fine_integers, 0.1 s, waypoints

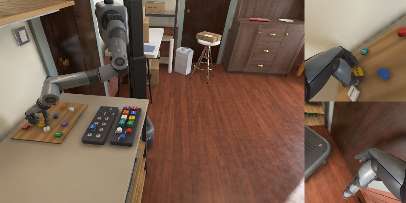R 28 -368 568, -25 1 -97, 97 0 -25, 96, tips 17 -13 122, 29 106 123, 6 107 125, -18 107 121. L 555 467 834, 8 -3 -100, -91 40 -9, 37, tips 17 -20 123, 26 -73 125, 6 -74 124, -13 -40 66. Base. Camera 271 1337 1468, -30 -76 -58, -93 36 1
2820,-36786,56844,-20843,-20863,2547,9600,1685,-1271,12193,2906,10597,12349,560,10701,12461,-1797,10681,12108,55502,46658,83422,-16947,25804,-1128,3721,1665,-1978,12306,2595,-7348,12458,560,-7351,12410,-1312,-4034,6646,0,0,0

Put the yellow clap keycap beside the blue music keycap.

2812,-36794,56837,-20843,-20864,2545,9600,1682,-1267,12195,2905,10593,12351,560,10697,12462,-1797,10676,12109,55505,46668,82709,-16851,25895,-987,3715,1677,-1985,12308,2644,-7297,12434,560,-7416,12404,-1333,-4039,6600,-3,2,0
